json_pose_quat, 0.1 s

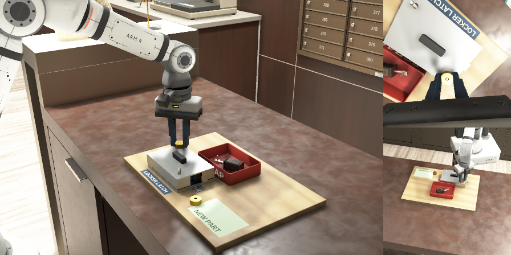R 535 -217 72, 0 0 -100, -32 95 0, 22. Camera -272 -832 560, 74 53 -40, 57 -82 -2
{"arm": {"position": [0.535, -0.217, 0.072], "rotation": [0.001, 0.164, -0.987, -0.002], "gripper": 0.022}}

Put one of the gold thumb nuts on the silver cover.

{"arm": {"rotation": [0.001, -0.076, -0.997, -0.002], "gripper": 0.033}}
